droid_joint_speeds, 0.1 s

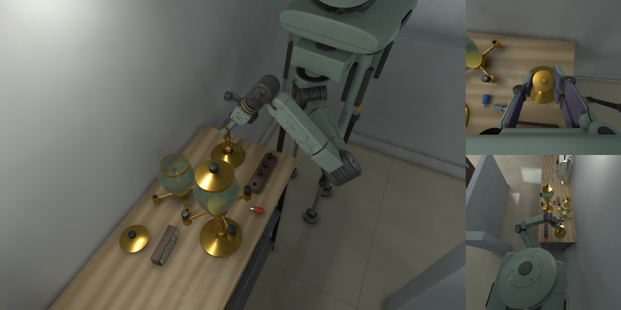R joints -49 82 48 131 71 93 -9, 560 -156 162, 13 -53 -84, -97 -24 0, 34. Torso joints 603. Base. Camera 1170 336 922, -52 -40 -76, -60 80 -1

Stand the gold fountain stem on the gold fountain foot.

[0.27, 0.11, 0.23, -0.80, -0.79, 0.31, 2.10, 0.76, -0.008, 0.000, 0.000, 0.00]
